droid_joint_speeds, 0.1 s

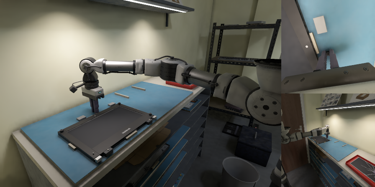R joints 24 95 -90 57 -85 93 -51, 903 47 26, 0 0 -100, 99 -12 0, 11. Torso joints 576. Base. Camera 345 513 376, 49 -79 -36, -85 -52 -2

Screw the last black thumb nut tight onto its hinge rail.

[-0.01, 0.12, 0.07, 0.01, 0.07, 0.12, -0.14, 1.00, 0.000, 0.000, 0.000, 0.00]
